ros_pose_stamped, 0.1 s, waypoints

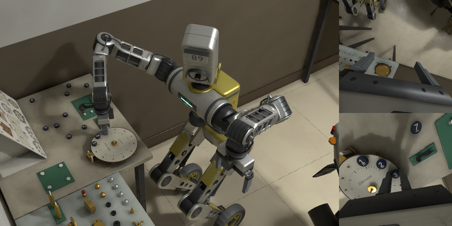R 406 -198 44, -1 0 -100, -48 -88 1, 22. L 325 466 334, 0 0 -100, 0 100 0, 110. Base. Camera 1021 1009 1469, -45 -55 -70, -78 62 1
right_pose: {position: {x: 0.4055, y: -0.1982, z: 0.0439}, orientation: {x: 0.969, y: -0.245, z: -0.003, w: 0.003}}
right_gripper: {position: 0.0221}
left_pose: {position: {x: 0.3250, y: 0.4660, z: 0.3342}, orientation: {x: -0.001, y: 1.000, z: 0.000, w: 0.001}}
left_gripper: {position: 0.1100}
base: {forward: 0.0000, left: 0.0000, turn_left: 0.000}

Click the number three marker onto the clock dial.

right_pose: {position: {x: 0.4057, y: -0.1980, z: 0.0448}, orientation: {x: 0.968, y: -0.250, z: 0.000, w: 0.000}}
right_gripper: {position: 0.0321}
left_pose: {position: {x: 0.3249, y: 0.4660, z: 0.3341}, orientation: {x: -0.001, y: 1.000, z: 0.000, w: 0.001}}
base: {forward: 0.0000, left: -0.0002, turn_left: 0.000}
